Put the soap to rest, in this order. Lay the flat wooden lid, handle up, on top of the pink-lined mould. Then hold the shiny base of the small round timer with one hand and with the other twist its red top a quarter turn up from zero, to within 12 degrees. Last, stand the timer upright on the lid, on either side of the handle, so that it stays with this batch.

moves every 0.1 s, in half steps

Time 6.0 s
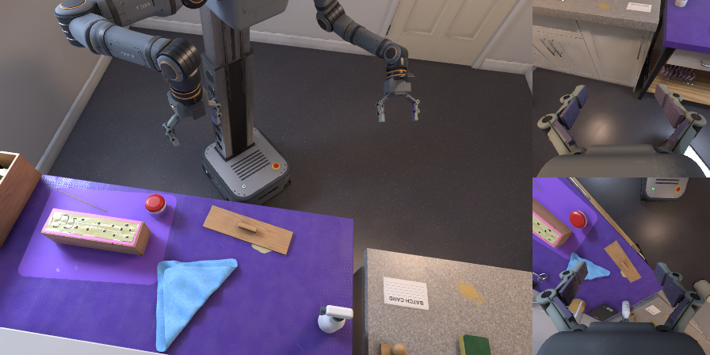C559 R460671385500600500580500559106e395627431 L621721439507554416401498490106e570699552

R498498506 L499498502
R501500503501498498500
R510510495499492491500e503512497
R528526483500482478500e507532494
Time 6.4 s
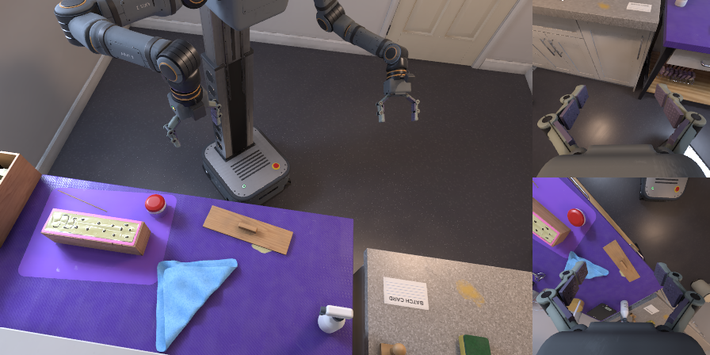C559 R461672384502600500579498561106e395627431 L621721439507554416401498490106e570699552

R550544465497470463500e508558490
R569562447494460448500e507576492
R582578431485454439500
R585590417474454432500
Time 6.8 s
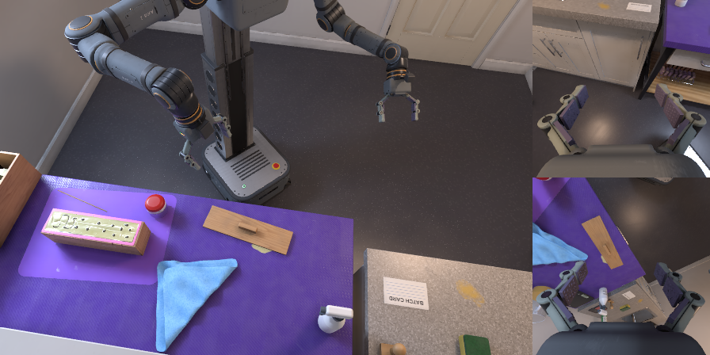C559 R472683375529596500561481577106e396638430 L621721438507554416401498490106e570699552

R580598408462456432500
R567602408453464437500
R548602413448474446500
R531598424449484459500 L500498504
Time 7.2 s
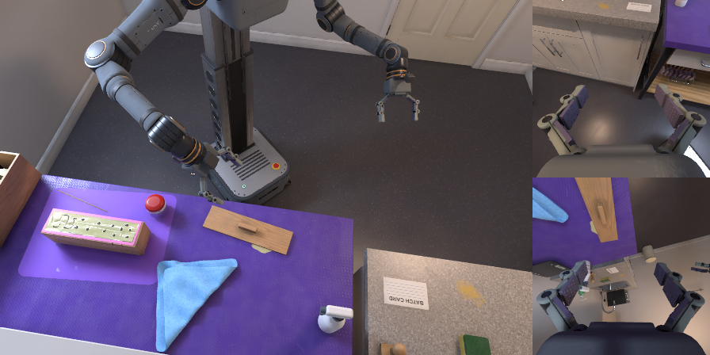C559 R482699360560579489537485592106e399656432 L621721438507554416401498490106e569699552

R515588439454492470500
R506568457462496481500
R498544476
hold
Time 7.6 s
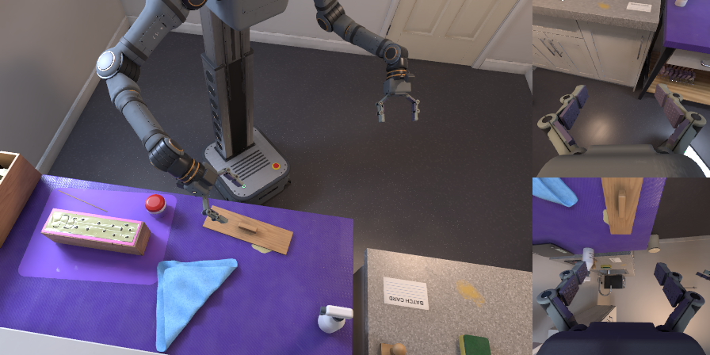C559 R484709353569569478533498595106e402666436 L621721439507554416401498490106e570699552

R498508499494502498500
hold
hold
R499496502
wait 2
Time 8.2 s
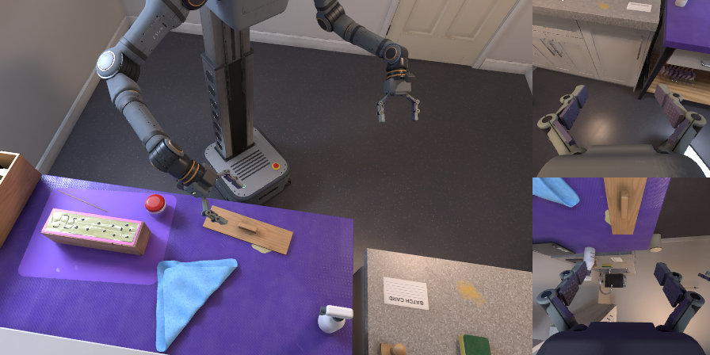C559 R483711353569568476533500594106e401666436 L621721439507554416401498490106e570699552

R499496504
R500494506
hold
hold
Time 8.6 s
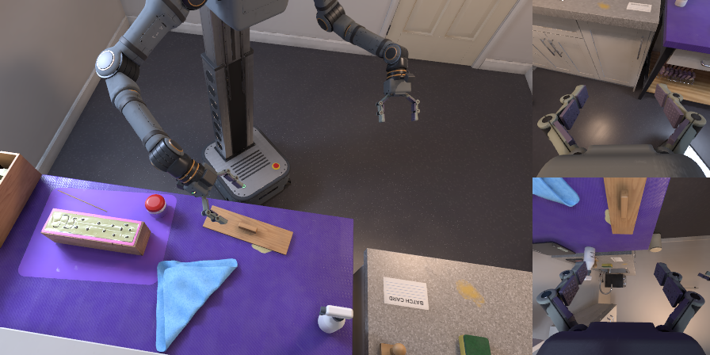C559 R483710353569568476533500594106e401666436 L621721439507554416401498490106e570699552

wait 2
R499500504 L499500502
R499510504e503516499 L499512502e500512496
R499526504e503534499 L499528502e500530496
R499546504e504552500 L501548503e499546497
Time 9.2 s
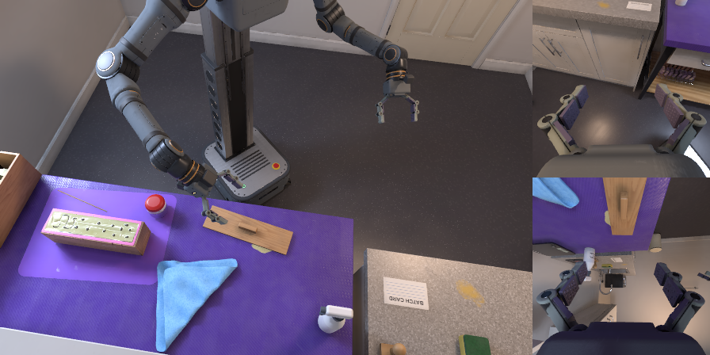C559 R483711353569568476533500594106e401667436 L621722439507554416401498490106e569700552

R499558502e506564500 L501560503e499554497
R499562502e508566501 L501562503e497556497
R499558502e506564500 L499558504e499556497
R499546504e501554498 L499546504e503554499
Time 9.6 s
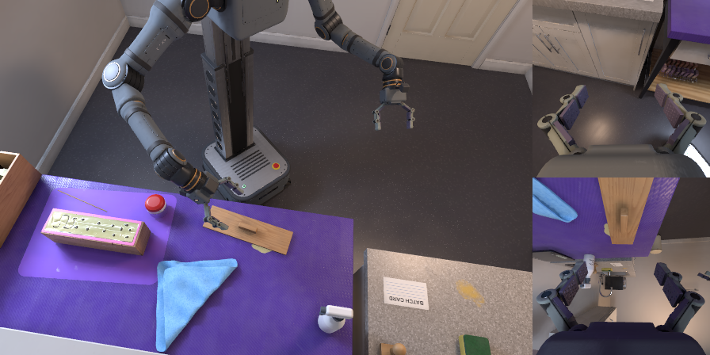C559 R483722353569568476533500594106e402677436 L622733438507554416401498490106e569709552

Re499536497 L499528504e504542500
hold
hold
hold
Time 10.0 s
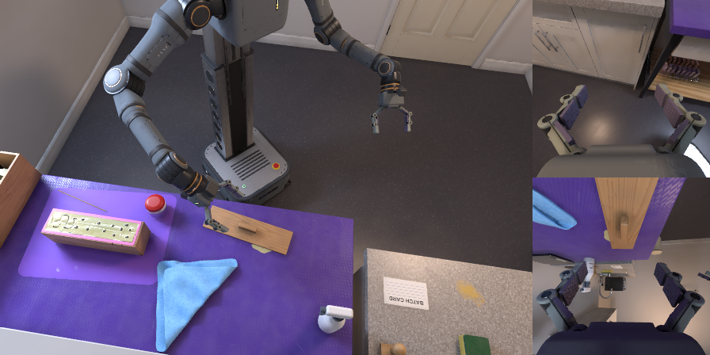C559 R483725353569568476533500594106e401681436 L621736439507554416401498490106e570714552

hold
R510520502500500500460
R522542500499500502460
R533566498500500500460
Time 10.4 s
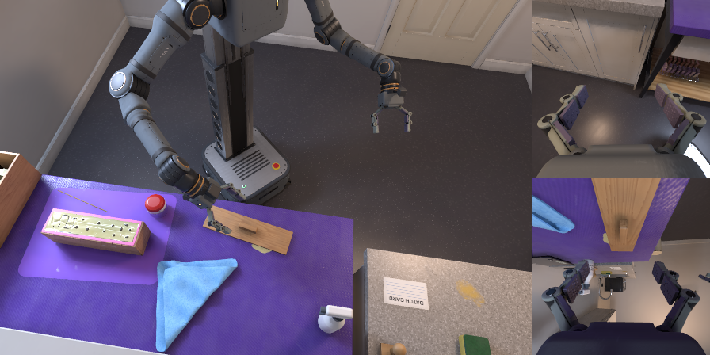C559 R485729353569568476533500594096e403685437 L621736439507554416401498490106e570714552

R540576496497500501460
R537574497498500499460
R530562499499500502472
R522546498500500500500
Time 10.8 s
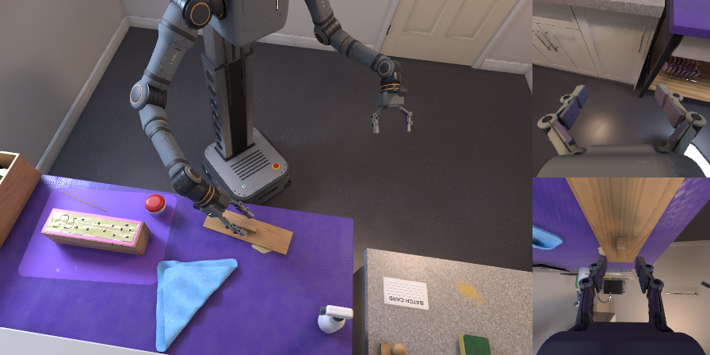C559 R490740352569568476533500594049e414697438 L621737438507554416401498490106e570714552

R513534499499500502460
R509520499500500500460
R504512501500500500460
R501504503500500500468
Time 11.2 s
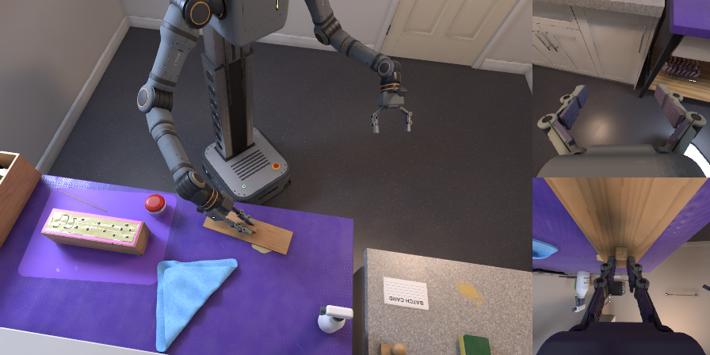C559 R492745351569568476533500594016e418700438 L621736439507554416401498490106e569714552

hold
hold
R499476502
R500454500499504502500
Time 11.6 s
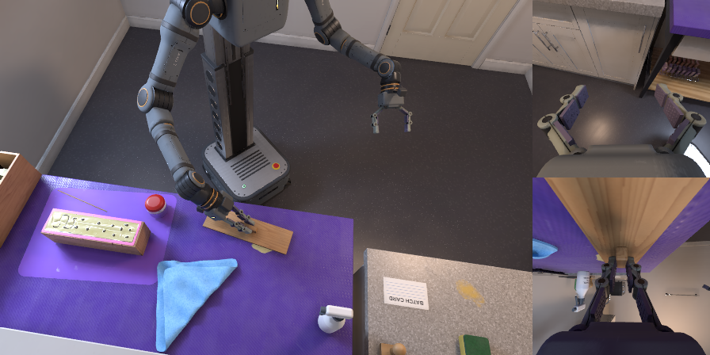C559 R492744351569568476533500594015e418700438 L621737439507554416401498490106e570714552

R495442490499516502500
R491446479499530502500
R485454471500540500500
R482456463499548497500
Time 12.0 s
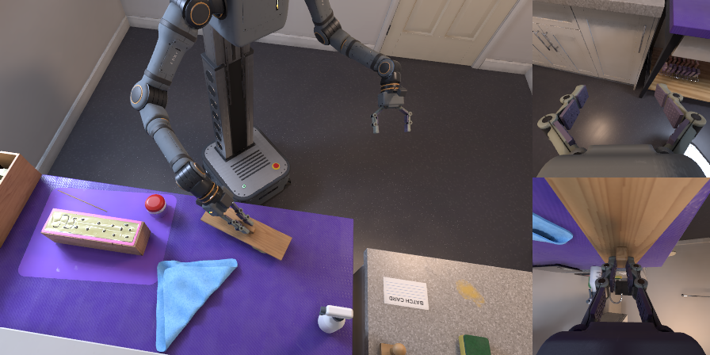C559 R491736348563569466548500588015e414697438 L621736439507554416401498490106e570714552

R475458458499550497500
R468460456498550499500
R459462457498550499500
R451464456498552499500
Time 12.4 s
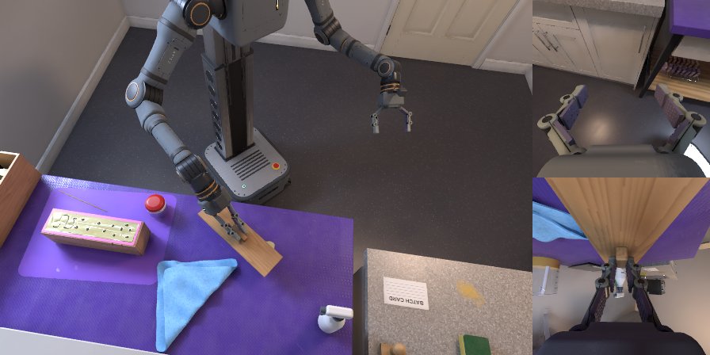C559 R485730340552569449570500571015e412694437 L621737439507554416401498490106e570714552

R446466456498552499500
R441468458498552499500
R438470459498552499500
R435472463500552500500
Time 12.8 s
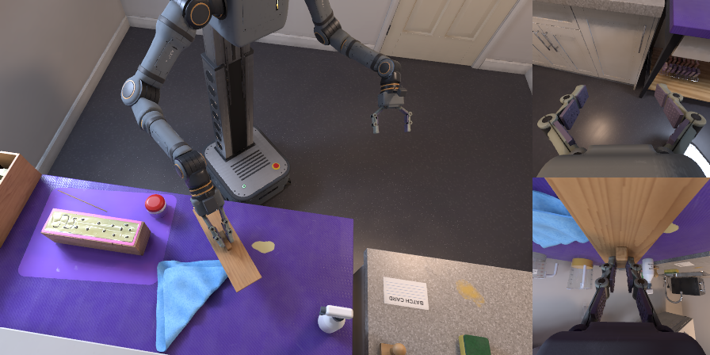C559 R476725333535568436588500548015e409691437 L621736439507554416401498490106e570714552

R430474465500552500500
R427474468499552502500
R423476473499552502500
R421478476499552502500
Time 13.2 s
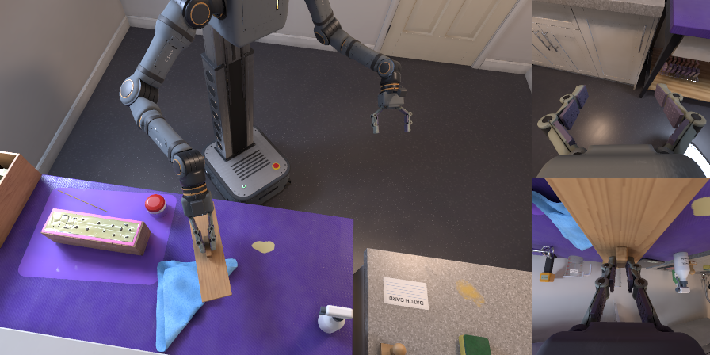C559 R466722328518569430597500525015e409690435 L621737439507554416401498490106e570714552

R420478480500552500500
R418480484500552500500
R417480488500552500500
R416482491499552502500
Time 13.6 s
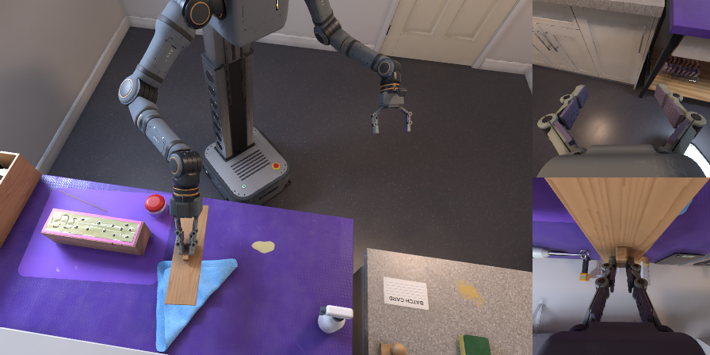C559 R453719325498569427600500497015e409688434 L621737439507554416401498490106e570714552

R414482495499552502500
R413482497499552502500
R412484501499552502500
R412484505500552500500
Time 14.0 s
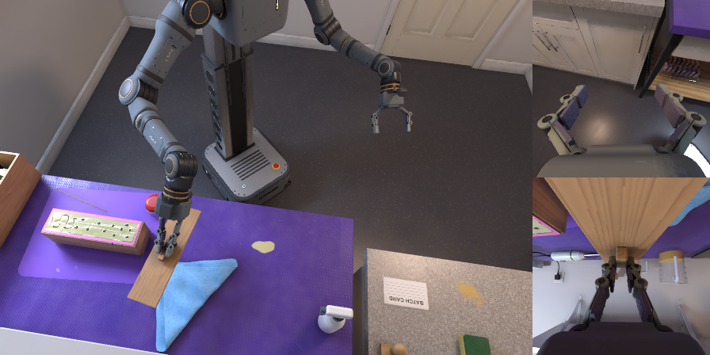C559 R437716324474568432594500465015e410687432 L621736439507554416401498490106e570714552

R411486509500552500500
R412486512500552500500
R413486514499552502500
R413486516501552503500
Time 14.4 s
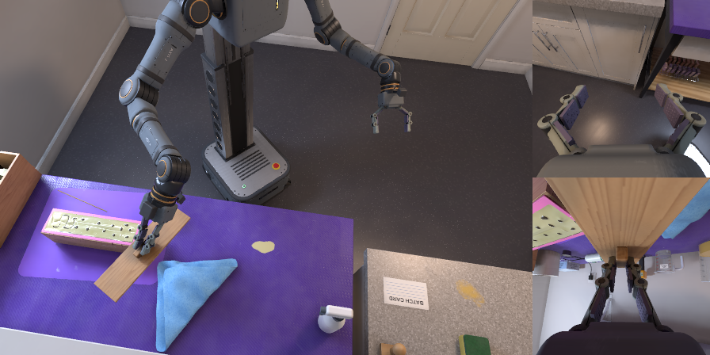C559 R423714325456568441580500440015e411686430 L621736439507554416401498490106e570714552

R413488520502552501500
R414490523502552501500
R415490526500552500500
R417492528500552500500
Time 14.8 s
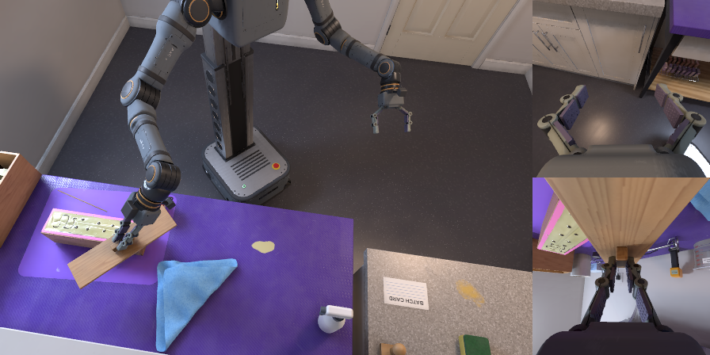C559 R411713327443569455562500422015e413685428 L621737439507554416401498490106e570714552

R420494531499552502500
R421496532501552503500
R424498535502552501500
R428500537502552501500
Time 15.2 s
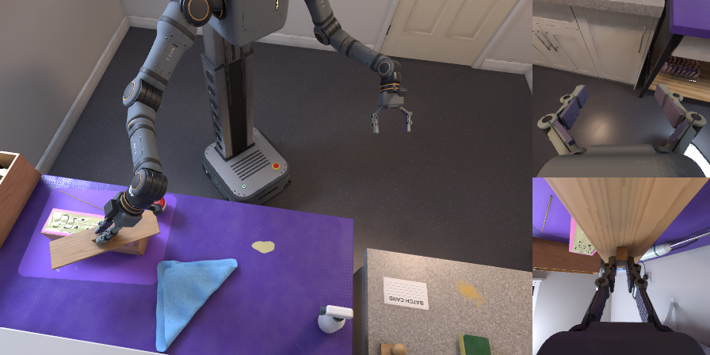C559 R396713332431568476534500406015e416683425 L621736439507554416401498490106e570714552

R431504540500550500500
R437508542500550500500
R443514543500550500500
R451518544500550500500
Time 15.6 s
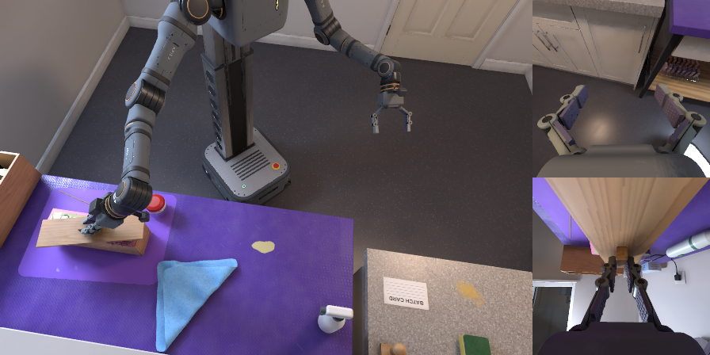C559 R386714338427569496506500400015e419681422 L621736439507554416401498490106e570714552

R464522540502544501500
R474520535502536501500
R486514525502524501500
R494506515
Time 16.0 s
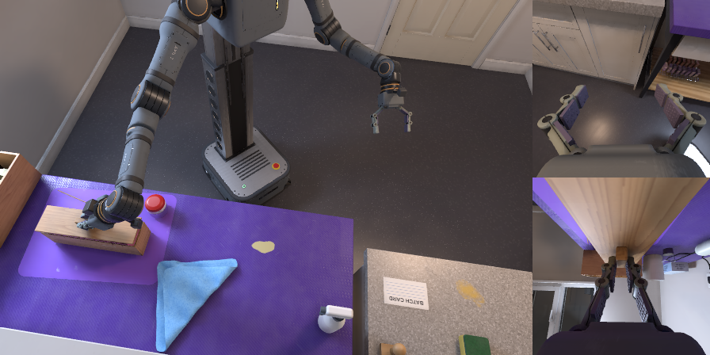C559 R381718343428568511486501401015e423679419 L621737438507554416401498490106e570714552

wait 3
R500496504
hold
R500500504497500501500
R498508506
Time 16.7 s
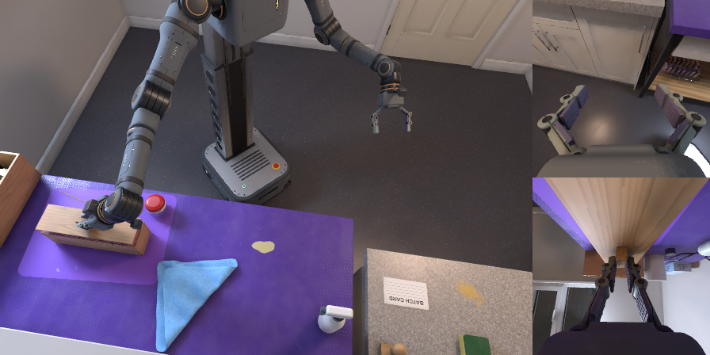C559 R381718343428568511485501401015e424679419 L621737439507554416401498490106e570714552

R495516507497498501500
R497522507498498499500
R498520506
R500516504
